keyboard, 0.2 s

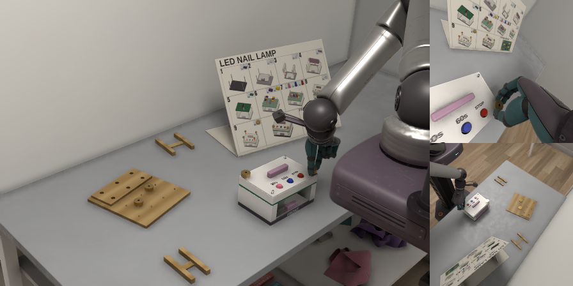R 283 783 1274, -1 100 0, 36 0 93, 18, tips 15 29 124, 24 62 125, 6 62 125, -10 42 57, -22 41 51. Base. Camera 891, 2 49 87, 100 -3 0

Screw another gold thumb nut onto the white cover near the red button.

> e19 x14 ring -1 1 -1
